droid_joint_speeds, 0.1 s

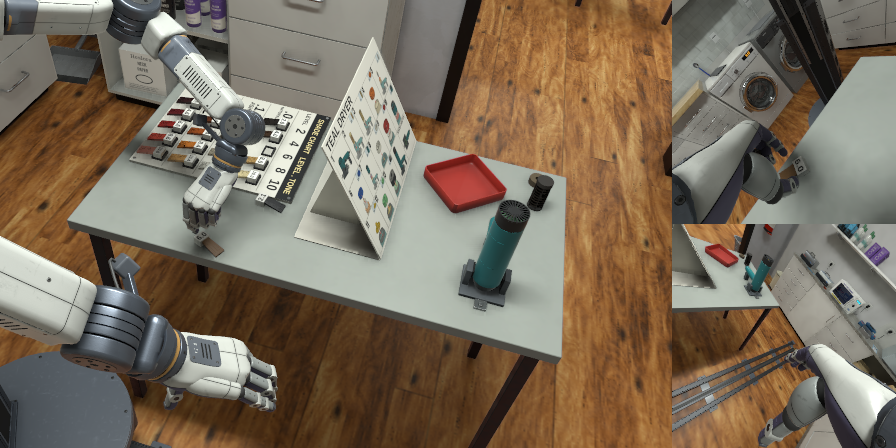R joints -4 141 -35 125 -22 1 151, 418 -451 1087, 0 0 -100, 100 0 0, 96, tips 15 -12 123, 21 106 124, 4 106 125, -13 107 122, -28 104 102. L joints 74 25 -103 79 118 -70 -101, 455 64 860, 0 0 -100, 80 60 0, 20, tips 15 -22 125, 15 -71 126, 7 -44 74, -10 -40 66, -22 -39 59. Torso joints 770. Base. Camera 388 -856 1827, 25 64 -72, 96 -27 9

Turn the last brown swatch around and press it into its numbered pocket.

[0.00, 0.00, 0.00, 0.00, 0.00, 0.00, 0.00, 0.00, 0.000, 0.000, 0.000, 0.000, 0.000, 0.000, 0.000, 0.000, 0.000, 0.000, 0.000, 0.000, 0.000, 0.000, 0.000, -0.18, -0.06, -0.01, -0.13, -0.10, 0.09, -0.09, 0.80, 0.000, 0.000, 0.000, 0.000, 0.000, 0.000, 0.000, 0.000, 0.000, 0.000, 0.000, 0.000, 0.000, 0.000, 0.000, 0.001, 0.000, 0.000, 0.00]
